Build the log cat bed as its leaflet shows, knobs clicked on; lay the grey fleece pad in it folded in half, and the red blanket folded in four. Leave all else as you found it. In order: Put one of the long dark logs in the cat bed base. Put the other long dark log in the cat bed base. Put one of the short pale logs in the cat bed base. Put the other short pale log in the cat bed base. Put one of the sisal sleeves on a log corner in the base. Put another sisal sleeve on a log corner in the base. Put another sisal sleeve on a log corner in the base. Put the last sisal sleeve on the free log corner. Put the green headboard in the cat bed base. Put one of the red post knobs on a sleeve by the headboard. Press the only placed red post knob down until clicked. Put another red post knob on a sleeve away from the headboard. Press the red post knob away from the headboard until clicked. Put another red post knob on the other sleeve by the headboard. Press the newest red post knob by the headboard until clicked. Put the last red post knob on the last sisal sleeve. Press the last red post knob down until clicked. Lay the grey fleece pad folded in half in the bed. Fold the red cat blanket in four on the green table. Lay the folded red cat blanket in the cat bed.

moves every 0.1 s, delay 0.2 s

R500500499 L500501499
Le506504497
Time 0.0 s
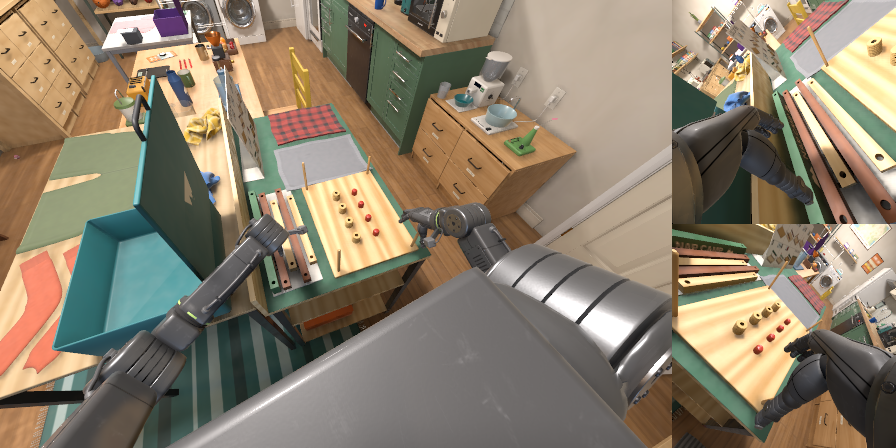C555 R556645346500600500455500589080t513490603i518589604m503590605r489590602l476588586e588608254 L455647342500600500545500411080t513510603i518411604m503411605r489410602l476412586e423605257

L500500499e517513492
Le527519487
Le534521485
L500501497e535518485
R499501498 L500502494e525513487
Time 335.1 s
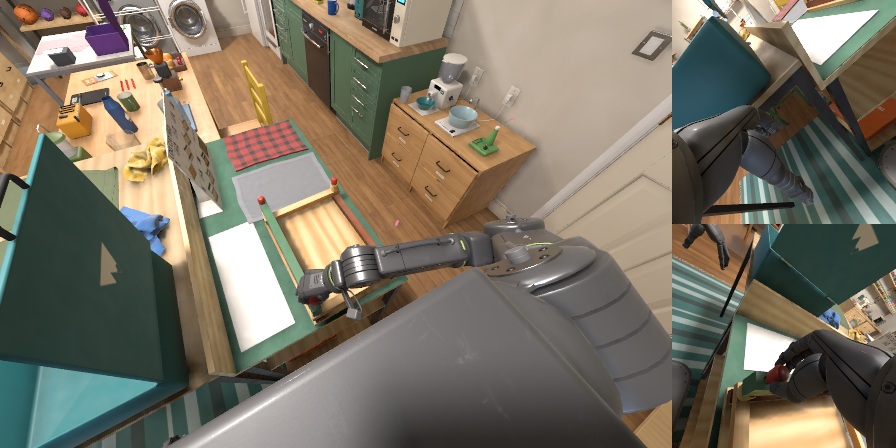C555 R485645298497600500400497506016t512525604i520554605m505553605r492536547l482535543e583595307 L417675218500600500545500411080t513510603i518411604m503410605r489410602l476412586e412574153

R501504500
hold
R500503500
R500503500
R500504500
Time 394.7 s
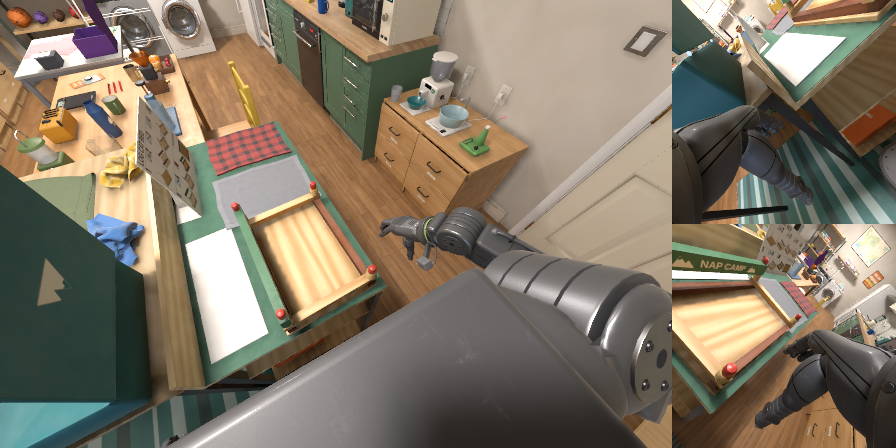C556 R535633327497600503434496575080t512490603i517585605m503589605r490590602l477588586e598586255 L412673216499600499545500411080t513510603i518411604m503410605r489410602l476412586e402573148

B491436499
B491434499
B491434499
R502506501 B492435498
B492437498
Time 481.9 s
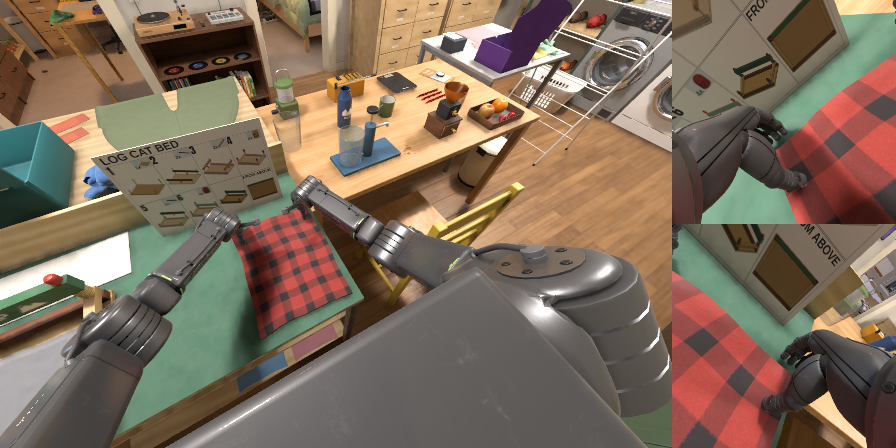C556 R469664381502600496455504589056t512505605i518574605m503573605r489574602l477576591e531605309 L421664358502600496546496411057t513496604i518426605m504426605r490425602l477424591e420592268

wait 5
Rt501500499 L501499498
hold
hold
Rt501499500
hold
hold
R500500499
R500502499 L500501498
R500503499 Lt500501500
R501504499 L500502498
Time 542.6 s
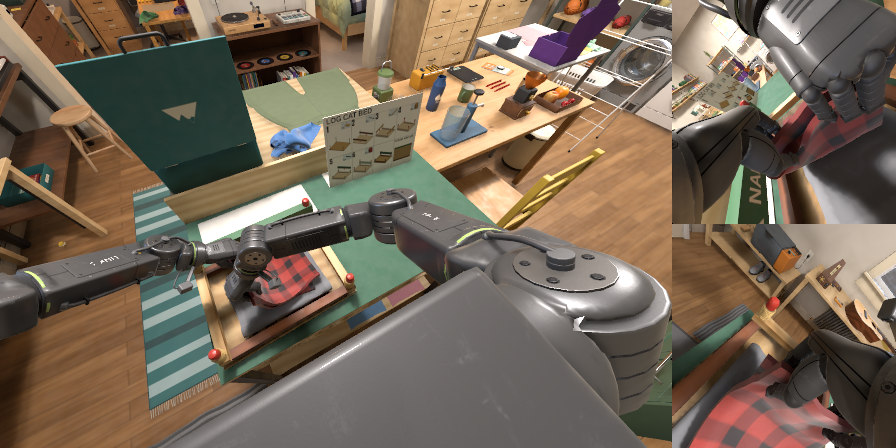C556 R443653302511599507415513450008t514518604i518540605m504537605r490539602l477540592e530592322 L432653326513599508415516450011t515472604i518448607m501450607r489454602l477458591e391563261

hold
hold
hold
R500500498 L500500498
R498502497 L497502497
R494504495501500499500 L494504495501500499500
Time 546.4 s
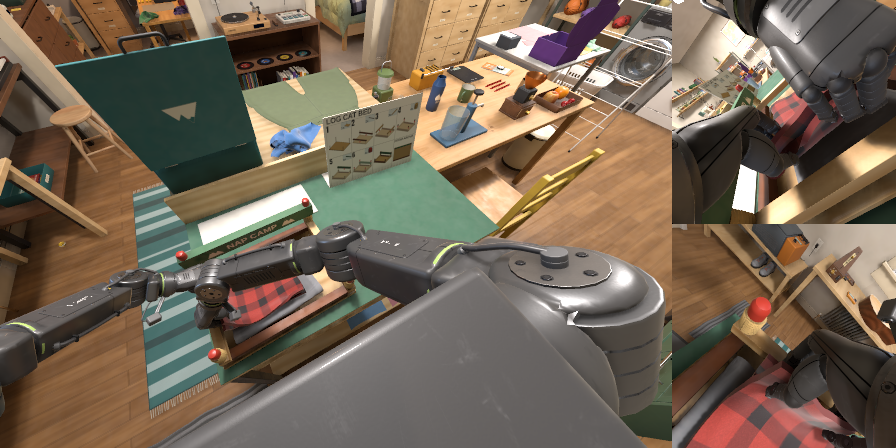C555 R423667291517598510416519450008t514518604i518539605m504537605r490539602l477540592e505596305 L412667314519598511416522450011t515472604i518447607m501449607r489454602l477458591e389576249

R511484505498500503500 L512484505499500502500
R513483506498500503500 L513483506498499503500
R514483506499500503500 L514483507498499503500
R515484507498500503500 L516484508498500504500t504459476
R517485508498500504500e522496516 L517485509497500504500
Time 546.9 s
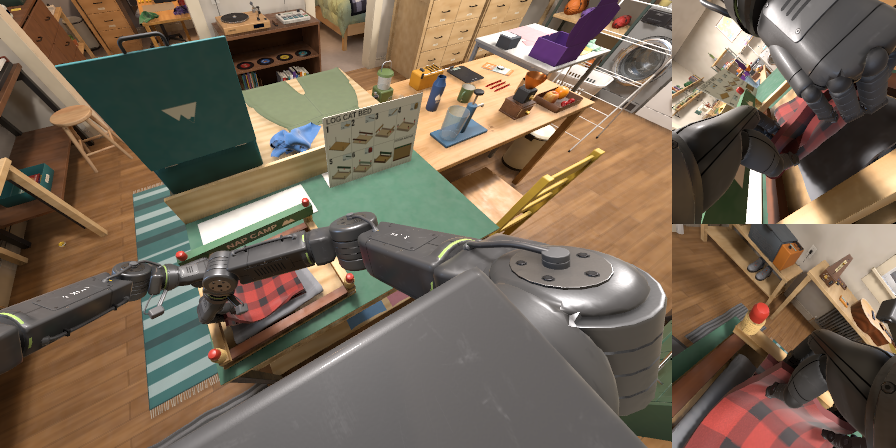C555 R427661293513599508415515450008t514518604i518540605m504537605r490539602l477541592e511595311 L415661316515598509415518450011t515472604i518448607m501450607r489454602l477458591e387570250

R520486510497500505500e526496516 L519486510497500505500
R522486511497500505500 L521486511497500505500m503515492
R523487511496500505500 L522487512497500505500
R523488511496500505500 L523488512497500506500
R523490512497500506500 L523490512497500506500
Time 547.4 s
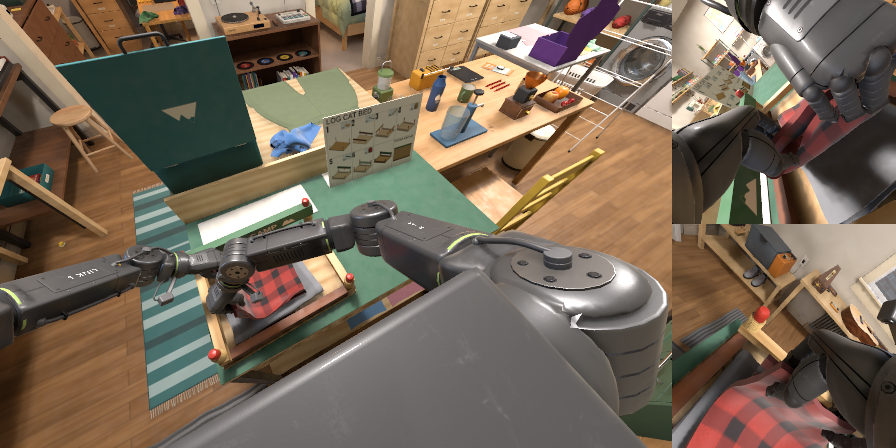C556 R434655296506600505414508449008t514518604i518540605m504538605r490539603l477541592e522594317 L422655320509599505415510449011t515473605i518448607m502450607r489454601l477458591e388562256

R524492512497501506500 L523492513496500506500
R524496512496500506500 L523495513496500506500
R523498512496500506500 L523497512496500507500
R523501512496500507500 L522500512496499507500
R522503511496500507500 L522502512496500507500
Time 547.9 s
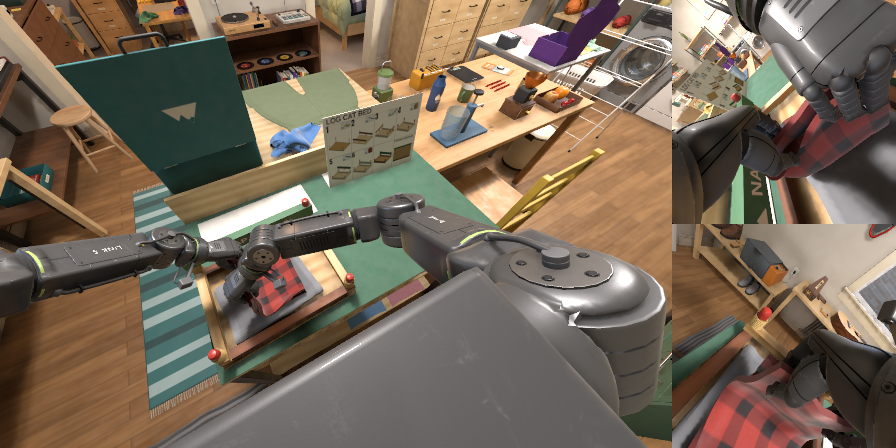C556 R443651301498600500414498450008t514519604i518541605m504538606r490539603l477541592e535594321 L431652325501600500414501449011t516474605i519449606m504451606r490455601l477458591e394555267

R522505511496500507500i496476486 L521504511496500507500e529498525
R521505510496500506500 L520504511496500507500e527501521
R519506509496500506500 L518505510497500506500
R517506508497501505500t504541480 L516506508497500505500
R514507507498501505500 L514507507498500505500
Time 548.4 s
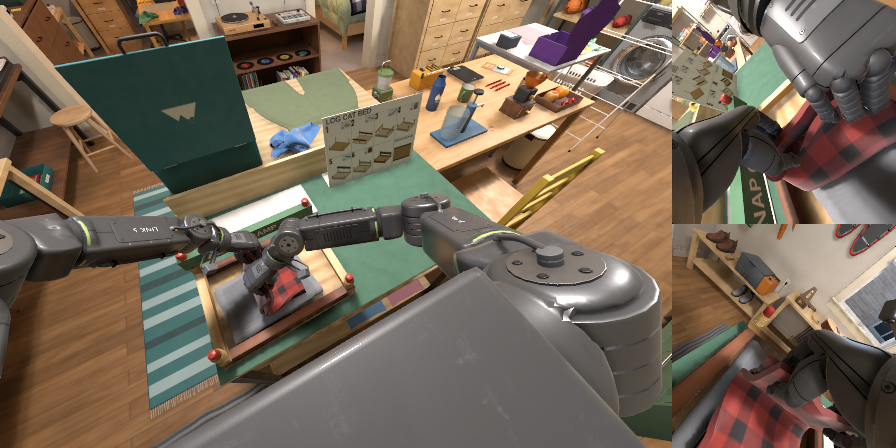C556 R451653306488599494415487450008t514520604i518542605m504539606r490540603l477541592e547595321 L439653330491599494415489449011t516475605i519450606m504452605r490456600l477458591e405551277

R513508505498500504500 L512508506498500504500e519507510
R511509505498500503500 L511508506498500504500e517510508
R511509504498500503500 L510508505498500504500r500501500e515512507
R510509504498500503500 L510509505498500504500m500513494
R510510504498500503500 L509509504498500504500
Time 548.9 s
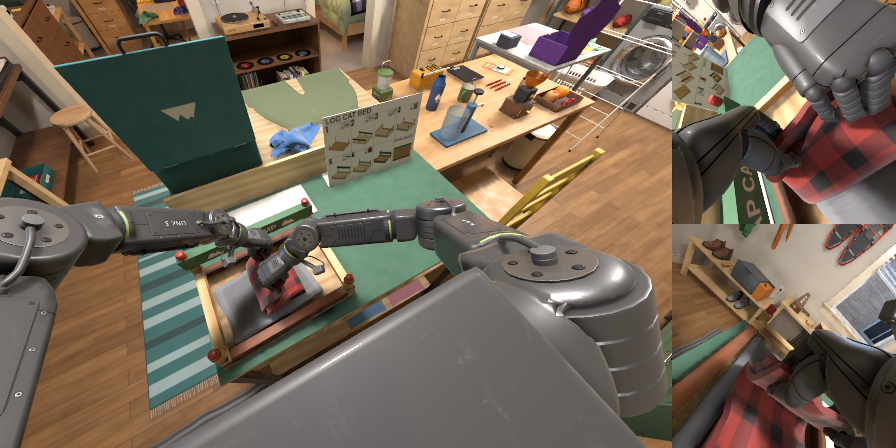C556 R457656309481598490416479451008t514520604i518542605m504539606r490540603l477541592e553596319 L445656333484598491416482450011t516475605i518451606m504452605r490456600l477458591e414553282

R510510504498500503500 L509509504498500503500
R510510503498500503500 L509509504498499503500t504455474i498525488r500502500l500501500e514514504
R508509502498500503500 L508508503e510514502
R506507501 L506506502499500502500e508512501
L503503501500500502500r501502499e505509501
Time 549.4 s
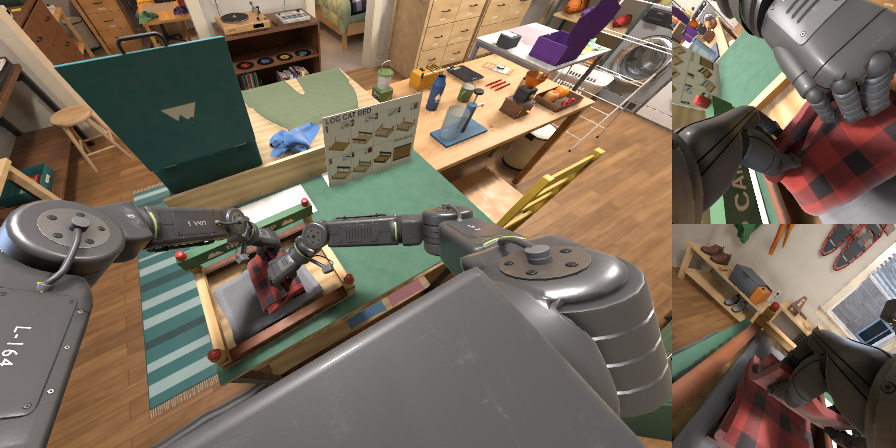C556 R461660312477596487417474451008t514521604i518542606m504540606r489540603l477541592e557598316 L449660336479597487417476450010t515476606i518452606m500453605r490457600l477458591e420557284

R502501499 Le503506501
hold
hold
hold
R501501498500500501500 L500501499
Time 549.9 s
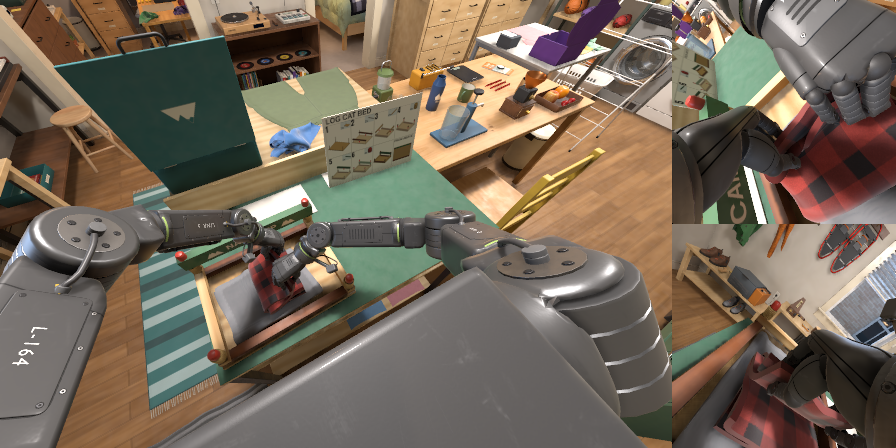C556 R462662313475596486417472451008t514521604i518542606m504540606r489540603l477541592e558599315 L451662336477596487417474451010t514476606i517452606m500454605r490458600l477459591e422560285

R502503499499500501500 L501503500499500501500
R503505499499500502500 L502505501
R504507500498500502500 L504506501498500502500
R505508500498500502500 L504507501e508514500
R505508500498500502500 L504507501499500503500r500501500e508515500
R505508500 L504507501499500503500
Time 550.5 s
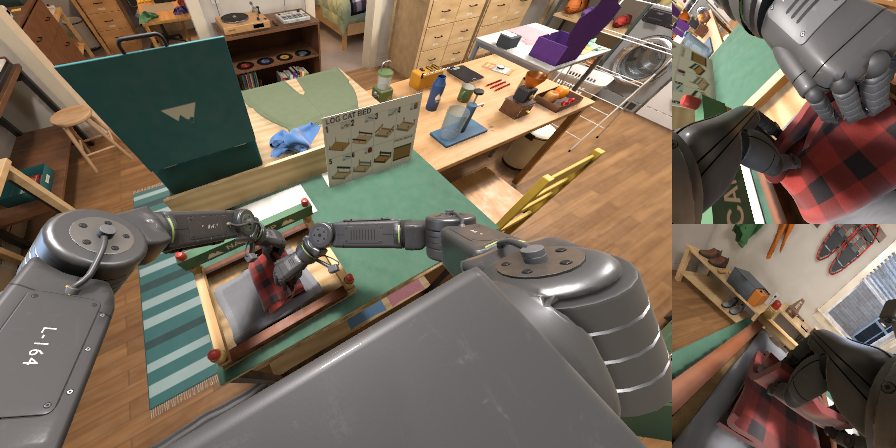C556 R463663313474595485418470451008t514521604i518542606m504540606r489540603l477541592e558600314 L452663337476596486417472451010t515476606i517452606m501454605r490458600l477459591e424562285

R505507500499500502500 L504507501
R504507500 L503507501499500502500
R504507500499500501500 L502506501r500502500e507514498
R503507499499500501500 L502506500e506513498
R503507499 L502505500499499501500e505514497
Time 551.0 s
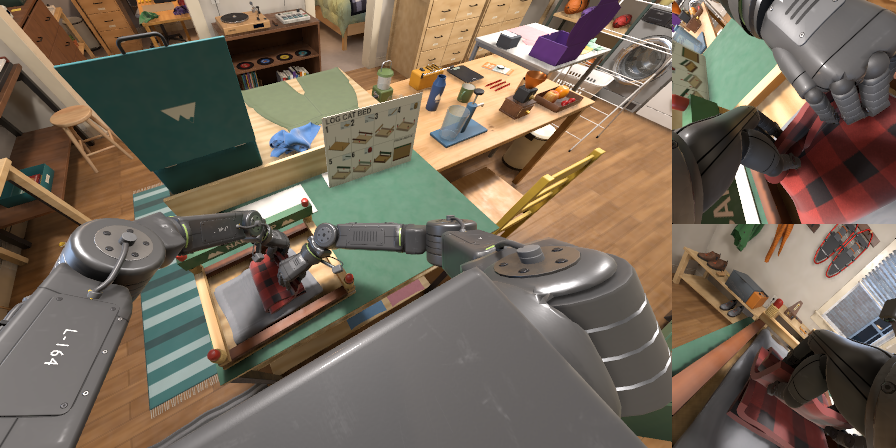C556 R465667314471594484419467452007t514521604i518543606m504540606r489540603l477541592e558602312 L453667338474595484418469452010t515476606i517452606m501454605r490458600l477459591e427567285

R502506499499500501500 L501505500r500502499e506513497
R502506499 L501505500e506513497
R502506499 L501505500500500501500e506512497
R502506499 L501505500e505511497
L501503499500500501500e504509499
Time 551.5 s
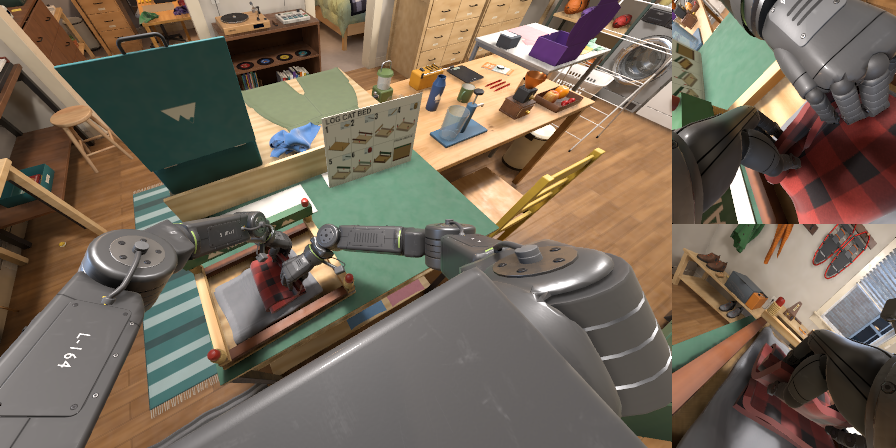C556 R466669315470594482419465452008t514521604i518543606m504540606r489540603l477541592e558603310 L454670339473595483419468452010t515476606i517453606m501454605r490459600l477459591e429572284

L500501499
hold
hold
R500499499
hold
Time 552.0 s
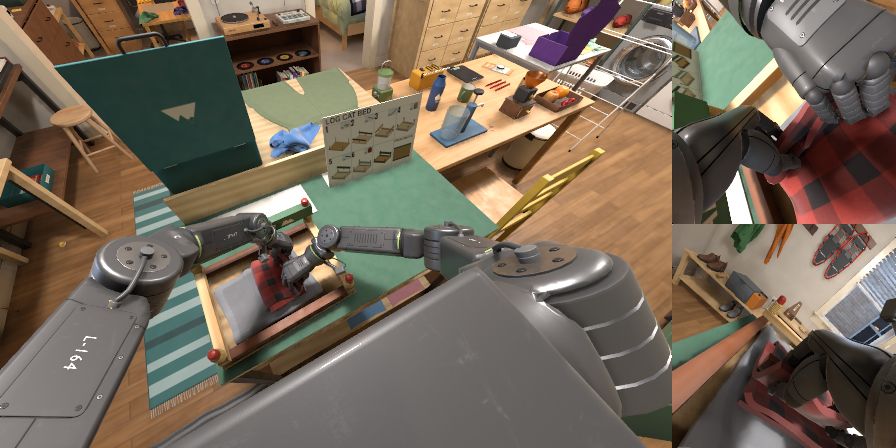C556 R467671315470594482420465452008t514521604i518543606m504540606r489540603l477541592e557604310 L455671339472594483419467452010t515476606i517453606m501454605r489459600l477459591e430574283

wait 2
Rt504539481 Lt504454475
Rt502533487i497482491m500493495r499503500l498503500 Lt503462482i499517493m503507497r500497501l498496501
Rt500513497i499502499m499511500r499513501l497514501 Lt500485495i500499499m502495500r500490502l497486502
Rt499494501i499518501m500525501r499523499l499524500 Lt498508499i500484500m502482501r499481502l499476501
Rt498489501i499521500m502523499r501519499l501522499 Lt497513499i499482499m501482500r500478501
Rt499486501i499521498m502517498r501510499 Lt497516498i499485498m502483499l502488499
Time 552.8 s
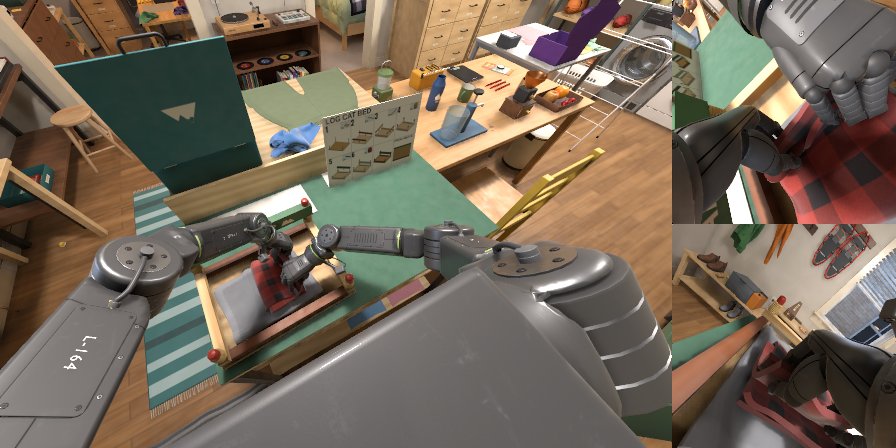C556 R467671315470594482419465452009t514522604i518545606m501543606r489545604l475545593e557604310 L455671339472594483419467452012t516476606i519451606m502452605r489455602l475454593e430574283

Rt499490499i500516496m501507498r501507499l502507499 Lt497512498i499489498m501493499l502493499
Rt499493499i500511497m500502500 Lt498505499i499497500m500498500
Rt500498499i500506498 Lt500500501m500499501l501498499
Rt500502500i500503500r500501500l500499500 Lt501488500i500507500m500501500r500503500l500503499
Rt501510501i500495502r500497500l500496500 Lt502477497i500512499m500505499
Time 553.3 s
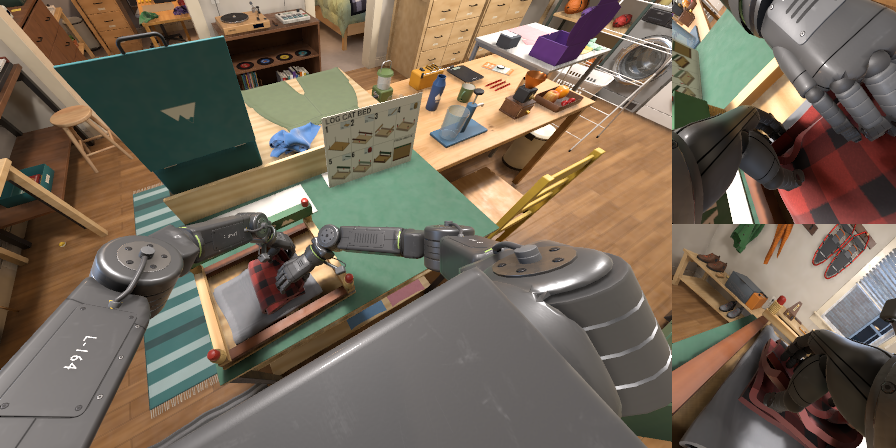C556 R467671315470594482419465452048t512509604i517572603m503567605r489566602l477569592e557604310 L455671339472594483419467452048t512492603i517429604m504432605r489433603l477432592e430574283

Rt501516499i500490502m500497499 Lt502471493i500515498m500508498r500504500l500503500
Rt501519497i500487501m500496499r500497500 Lt501481495m500507499r500505500l500504500
Rt501513498i500490500m500496499r500497500l500497500 Lt500494499i500505500m500505500r500507500l500506500
Rt500504500m500496500r500495500l500495500 Lt500501501i500503500r500506500l500507500
Rt500499501r500495500l500495500 Lt500502501r500505499l500505500
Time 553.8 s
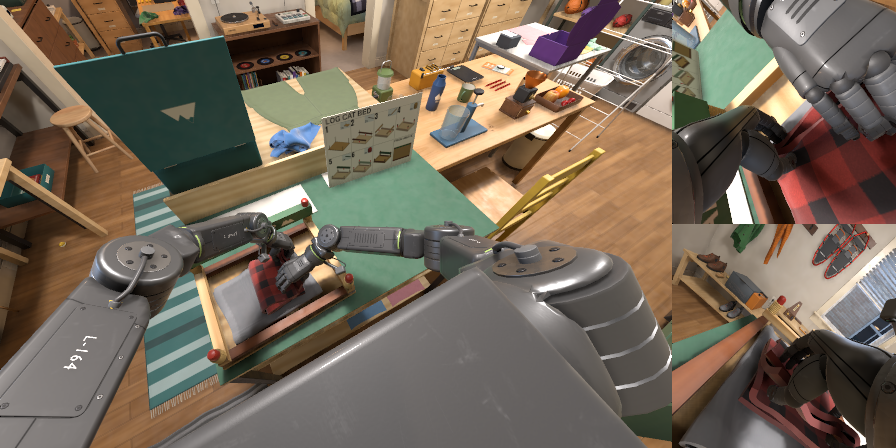C556 R467671315470594482419465452030t513522603i517566605m503565605r489564602l477565592e557604310 L455671339472594483419467452017t513470601i517441604m504439604r489438603l477436592e430574283

Rt500498501m500497500r500495500l500496500 Lt500503501i500502500r500504499l500504500
Rt500498500l500497500 Lt499503501
Rt500498500r500497500l500497500 Lt499503501i500501500
R502500499i500499500 L501499499t499503501m500500501
R504500500t500499500 L504499500501500499500
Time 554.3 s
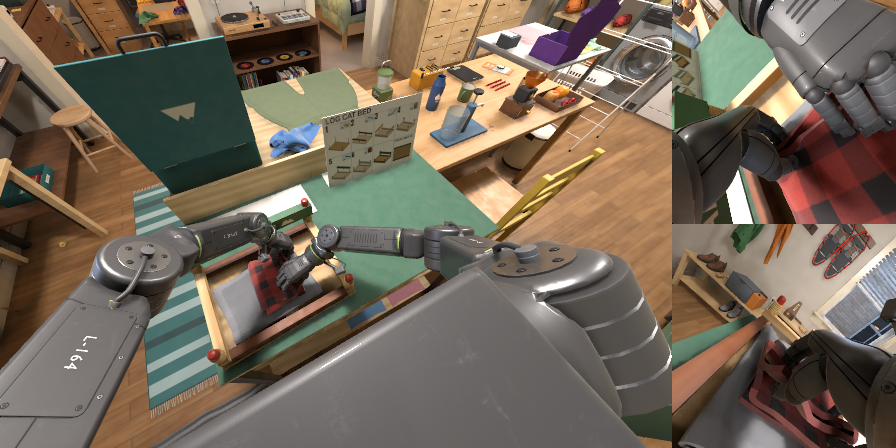C556 R466671315470594482419465452025t513523604i517562605m503560605r490557602l477559592e557604310 L455671339472594483419467452020t513474603i517442605m503441604r489445602l476444592e430574283

R507500502501500499500 L507499502501500498500r500501500
R510499504502500498500t500499500 L509498503502500497500t500501500l500501500e503509498
R511498505502500497500 L511498504502500497500r500501500e504510497
R511498505502500496500 L511498504502500497500e505510497
R511498505502500496500 L511498505503501497500e507509497
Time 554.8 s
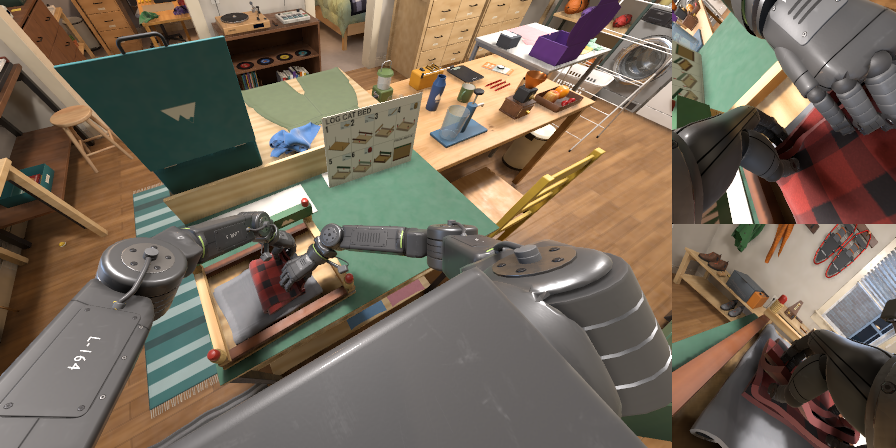C556 R469671316471594483419466452027t513521604i517562605m503560605r490556602l477557592e559603310 L457671340474595484418469451023t513477604i517442605m503441605r489446602l476445592e431575283

R511497505502500496500 L511497505503501496500e506508497
R511495505502500496500 L510495504503500496500t500501501e503506498
R510494505502500496500 L509493503503500496500e498503498
R508491503503499496500 L507489502503500495500e491500497
R506488502503500495500 L505485500504500494500m500501500r500501500e482498496
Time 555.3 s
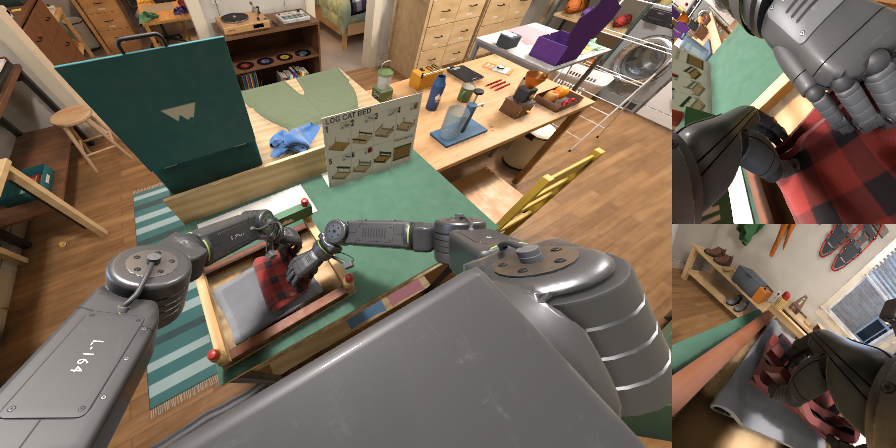C556 R474670319476596486417472451027t513521604i517562605m503560605r490556602l477557592e562601312 L462670343479597487417475451024t513478604i517442605m503441605r489446602l476445592e433578282

R504482501504500494500 L502480499505500493500t500499500e475495494
R504478501504500493500 L499476498505500492500e471493493
R505476502504500493500 L494475494505499492500l500501500
R507476503504501493500 L488475489504497493500r500501500
R512476507503503494500 L480475482503495495500
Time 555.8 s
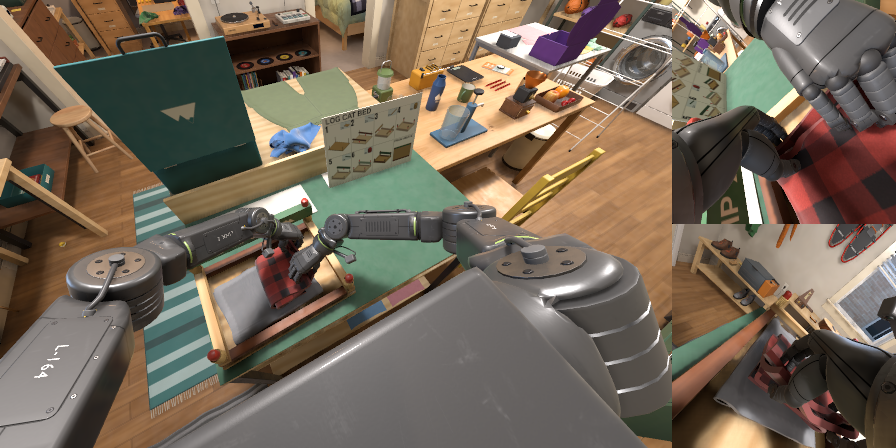C556 R477664320484598491415482450027t513521604i517562605m503560605r490556602l477557592e566595315 L464663344488599493415486450024t513478605i517442605m503442605r489446602l476445592e425576280

R518475510503506495500i500499500 L473475476502494496500
R524474513502508496500 L469475472502493496500i500501500
R527472515502509496500t500496501m500502501r500505500l500506500 L468475470502493496500
R528473516501509496500t500491501i500505501m500507501r500510500l500511500 L469476471502493497500
R527475516501509496500i500505500r500511500 L471478473502494497500
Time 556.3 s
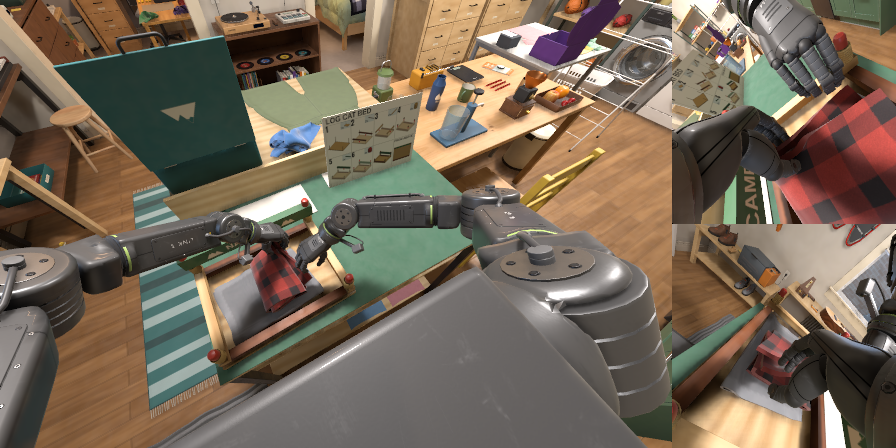C556 R484653325492600496411491456027t513521604i517561605m503560605r490556602l477557592e573587319 L454653336495600497418494443024t513479605i517442605m504442605r489447602l476446591e407566275

R524478514501508497500m500505500r500507500 L474481477501495498500
R520480513501507497500 L477483480501495498500
R517483510501505498500 L481486483501496498500
R514486508501504498500 L485488486501497498500
R511489505501503498500 L489491489500498499500
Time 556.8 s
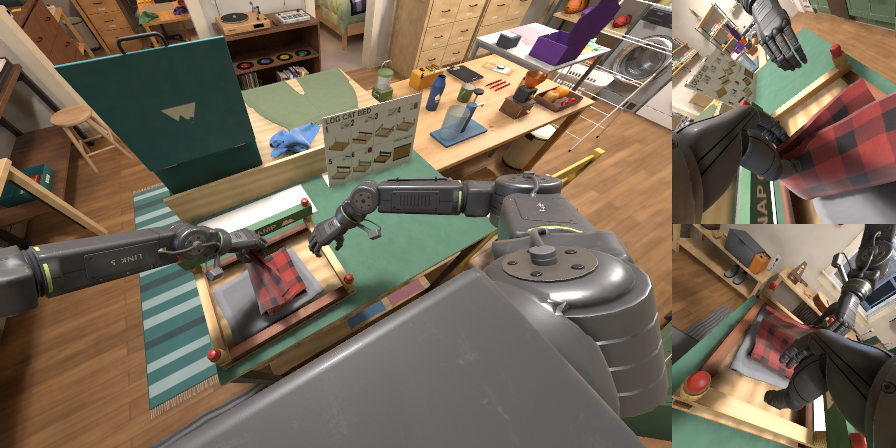C556 R495643331496600498406496467041t513512605i517566605m503567605r489567602l477568592e583578318 L443644327499600500423499436024t513479605i517442605m504442605r489447602l476446591e393555265

R508492504501503499500 L492493491500498499500
L495496494
L498497497500499500500m500501500
R501499499 Lt500498499
R500499499 L500499499r500501500
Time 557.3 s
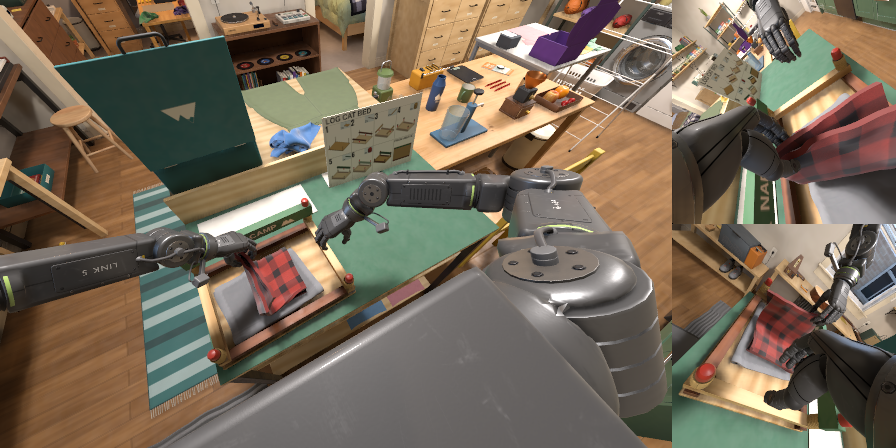C556 R499640334498600499404498471042t513512605i517566605m503567605r489567602l477568592e587575318 L438641323501600501425501433024t513479605i517442605m504442605r489447602l476446591e388552260

Li500501500
hold
hold
hold
R500499498
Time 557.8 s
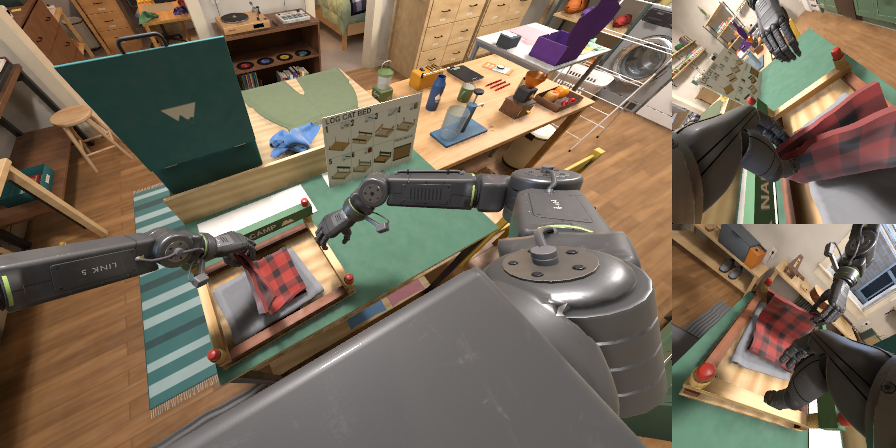C556 R499639334498600499404498471042t513512605i517566605m503567605r489567602l477568592e587574317 L438641323501600501426501433023t513478604i517443605m504443605r489448602l476446591e388552260

hold
hold
hold
hold
Lt500497500i500501500
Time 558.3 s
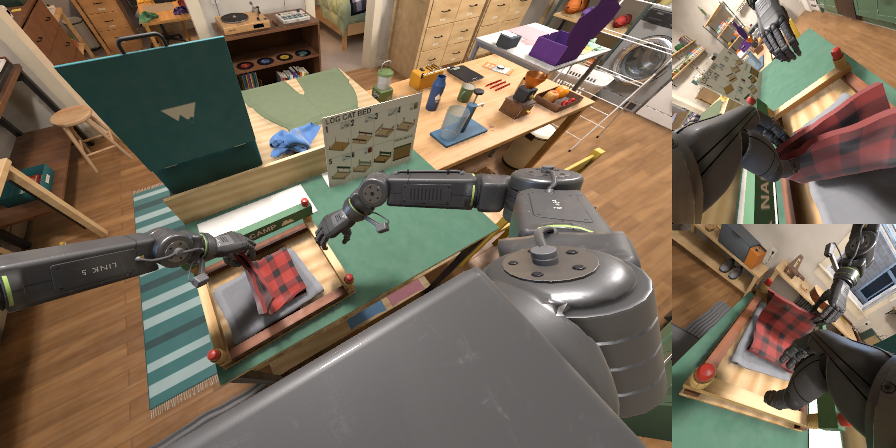C556 R499639334498600499404498471042t513512605i517566605m503567605r489567602l477568592e587574317 L438641323501600501426501433023t513478604i517443605m504443605r489448602l476446591e388552260

Lt500492498i500504499m500502499
Lt501486497i500507499m500503499
Lt502482495i500509498m500504499l501501500
Lm500504499r500501500
Lt501485495i500509498m500505499r500502500l500502500
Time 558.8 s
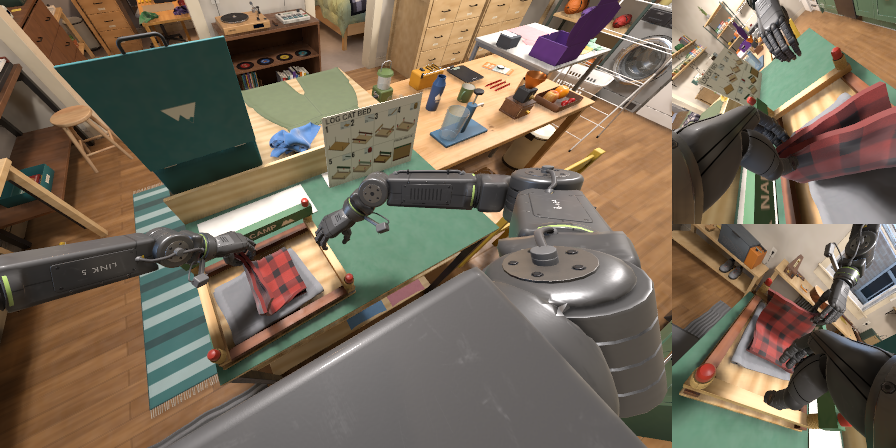C556 R499639334498600499404498471042t513512605i517566605m503567605r489567602l477568592e587574317 L438641323501600501426501433016t513473604i518445605m504444605r489448602l476446591e388552260

Lr500503500
Lt501485495l500502500
Li499510497m500505498
Lr500502499
Lt501484494l500501500
hold
L501499499
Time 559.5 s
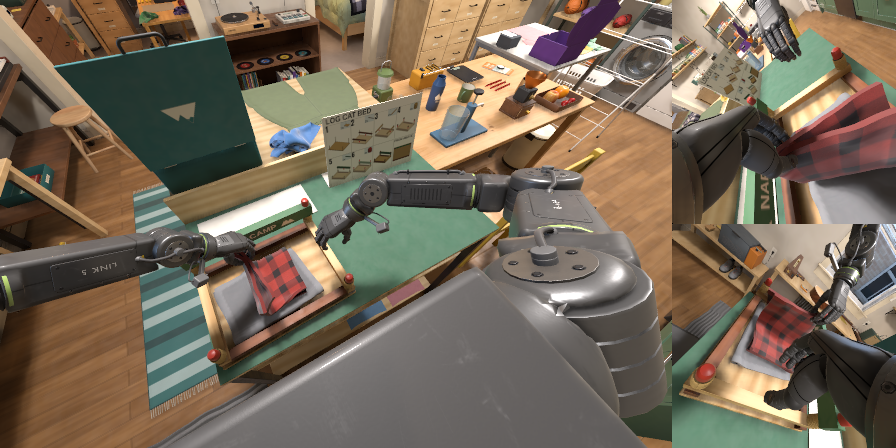C556 R499639334498600499404498471042t513512605i517566605m503567605r489567602l477568592e587574317 L438641323501600501426501433014t513472604i517445605m503446605r489449603l477449591e388552260

L502500500500501501500r501502500
L503502501
L504505503499502501500
L506507505498503502500
R499499499 L507509508498504503500
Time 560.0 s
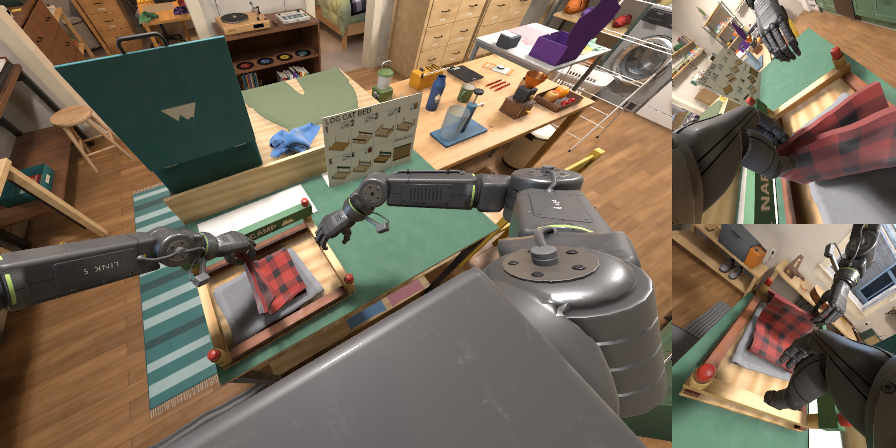C556 R499639334498600499404498471042t513512605i517566605m503567605r489567602l477568592e587574318 L439642324500600500425500434014t513472604i517445605m503446605r490449603l477450591e388552261

L508510509498505503500
L509511510497505504500
L509512510497506504500
L509512509498505504500
L509512508498504503500
